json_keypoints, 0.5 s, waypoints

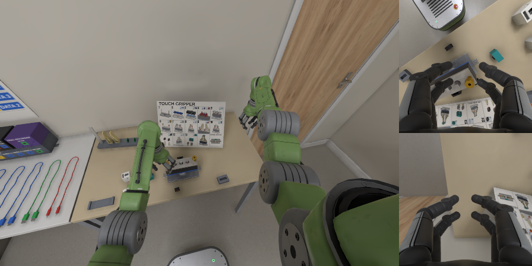R 662 -421 201, 0 0 -100, -1 100 0, 22, tips 18 -19 146, 18 19 147, -18 19 146, -18 -19 146. L 513 77 156, -3 -4 -100, 51 86 -5, 48, tips 18 32 147, 18 -32 147, -18 -32 147, -18 32 146. Base. Camera 113 -18 813, 66 -14 -74, -21 -98 0
{"right": {"points": [662.0, -421.0, 320.6, 662.4, -442.3, 200.7, 662.1, -400.4, 200.6], "thumb": [18.4, -19.1, 146.5], "index": [18.4, 18.8, 146.7], "middle": [-18.4, 18.7, 146.2], "ring": [-18.4, -18.8, 146.2]}, "left": {"points": [517.1, 81.3, 276.0, 530.5, 105.5, 154.4, 495.8, 47.5, 157.9], "thumb": [18.5, 32.0, 146.8], "index": [18.4, -31.7, 146.9], "middle": [-18.4, -32.1, 146.7], "ring": [-18.4, 32.2, 146.4]}, "base": [0.0, 0.0, 0.000]}

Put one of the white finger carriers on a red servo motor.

{"right": {"points": [662.1, -420.9, 320.8, 662.7, -442.4, 200.9, 662.4, -400.6, 200.7], "index": [18.4, 19.3, 146.6], "middle": [-18.4, 18.8, 146.1], "ring": [-18.4, -18.9, 146.1]}, "left": {"points": [503.7, 154.1, 263.8, 491.8, 184.4, 143.4, 510.0, 118.9, 144.3], "thumb": [18.5, 32.1, 146.7], "index": [18.4, -32.5, 146.8], "middle": [-18.4, -31.9, 146.6], "ring": [-18.4, 32.0, 146.4]}, "base": [-0.1, 0.0, 0.000]}
